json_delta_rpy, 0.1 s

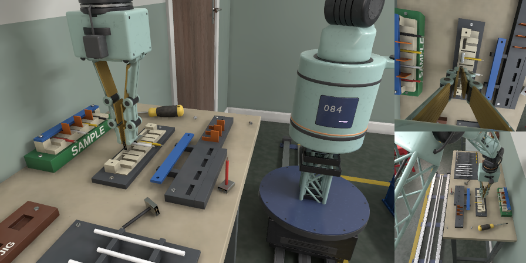R 705 -506 63, 0 0 -100, 1 100 0, 7. Base. Camera 1170 -202 336, -85 -27 -46, -29 96 -2

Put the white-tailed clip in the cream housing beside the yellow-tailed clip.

{"arm": {"position": {"x": 0.1, "y": 0.2, "z": -1.1}, "grip": 0.00}}
